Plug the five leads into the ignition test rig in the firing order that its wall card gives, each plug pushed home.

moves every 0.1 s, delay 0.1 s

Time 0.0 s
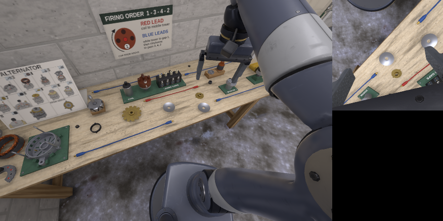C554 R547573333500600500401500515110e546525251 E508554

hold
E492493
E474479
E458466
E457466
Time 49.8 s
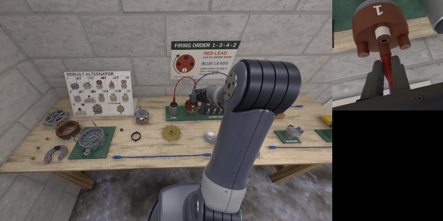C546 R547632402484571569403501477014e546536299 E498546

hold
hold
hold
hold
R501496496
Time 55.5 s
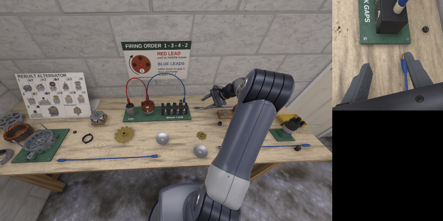C546 R564640399439576521489465593051e569557322 E498546

R501521527480513510500
R501523524483511507500
R501521518488508505500
R501519512492505503500
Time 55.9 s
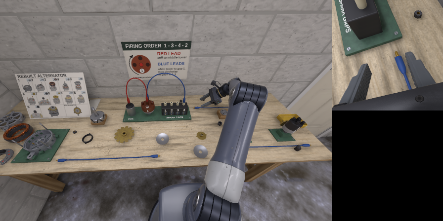C546 R564649410431572511509494599055e573576335 E498546

R500514506496503502500
R500510502
R500505500500501500500
hold
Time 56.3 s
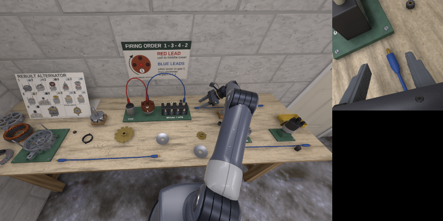C546 R564655413430571509513500599055e574581337 E498546

hold
hold
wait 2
R500498499
hold
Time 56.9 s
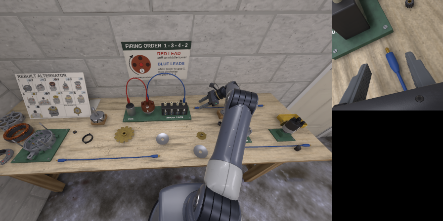C546 R564655413430571509513500599055e574581337 E498546

hold
hold
R497501500500500500496
R494504501500500500485
R492508503
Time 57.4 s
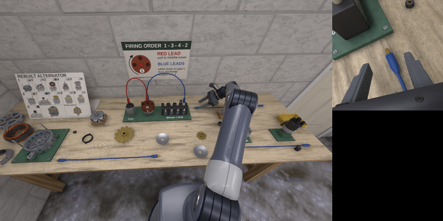C546 R563656413430571509513500599042e573581338 E498546

R491511504500500500494
R493513502
R496514501
R498511500
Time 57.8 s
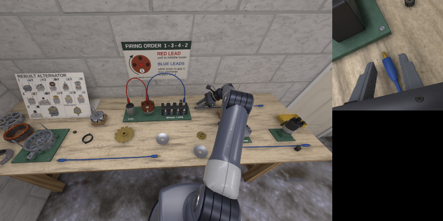C546 R560662415430571509513501599036e573584339 E498546

R499508499
hold
hold
R500499499501499500464
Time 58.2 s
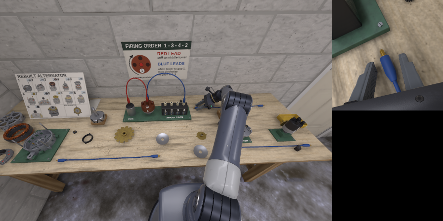C546 R560664415430571509513500599036e573585340 E498546

hold
R500499500500500500500
hold
hold
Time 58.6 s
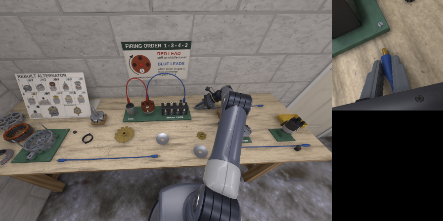C546 R560664415430571509513500599014e573586340 E498546

hold
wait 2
R500494499
R500487499
R499476501503500500500
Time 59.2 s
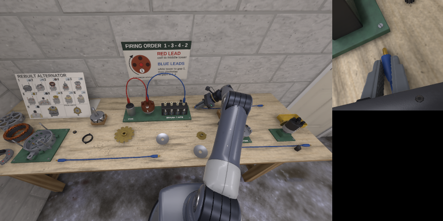C546 R560662415430571509513500599014e572584339 E498546

R497466504506499501500
R496452507511498502500
R494442510515497503500
R493434513520496503500
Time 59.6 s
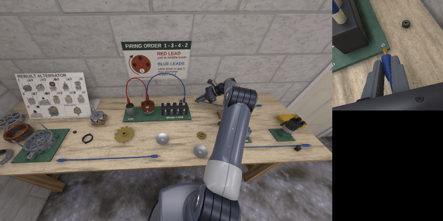C546 R558642418428567518510485598014e571574335 E498546

R492433515523496503500
R491431515525496502500
R491429516527496502500
R491430516528495501500
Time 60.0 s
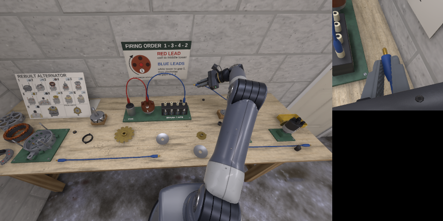C546 R555612425424554536505450586014e568563328 E498546

R491429515528495501500
R490432512526496500500
R488434507525497499500
R484445496519497499500
